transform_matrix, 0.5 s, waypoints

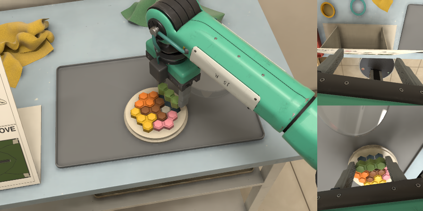R 665 -223 62, 0 2 -100, -79 -61 -1, 64. L 619 219 333, 0 0 -100, 0 -100 0, 110. Camera 202 -207 701, 55 2 -83, -1 -100 -3
right matrix: 0.608 -0.794 0.005 0.665 -0.794 -0.608 0.015 -0.223 -0.009 -0.013 -1.000 0.062; gripper: 0.064
left matrix: 1.000 0.000 -0.002 0.619 0.000 -1.000 0.001 0.219 -0.002 -0.001 -1.000 0.333; gripper: 0.110

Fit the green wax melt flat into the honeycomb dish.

right matrix: 0.601 -0.799 -0.002 0.666 -0.799 -0.601 -0.003 -0.222 0.001 0.004 -1.000 0.048; gripper: 0.056
left matrix: 1.000 0.000 -0.001 0.618 0.000 -1.000 0.001 0.219 -0.001 -0.001 -1.000 0.333
